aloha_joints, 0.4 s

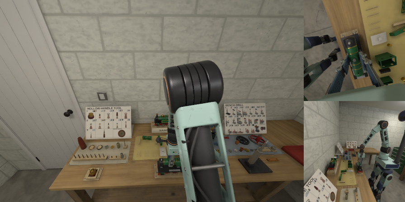R joints -23 24 -25 130 21 29 71, 395 4 118, 1 0 -100, 100 0 1, 36. Torso joints 452. Base. Camera 11 132 759, 88 -3 -48, -3 -100 0
[-0.402, 0.421, -0.437, 2.269, 0.367, 0.502, 1.246, 0.26, 0.452, 0.000, 0.000, 0.000]

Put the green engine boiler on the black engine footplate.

[-0.390, 0.439, -0.426, 2.272, 0.380, 0.485, 1.234, 0.18, 0.452, 0.000, 0.000, 0.000]
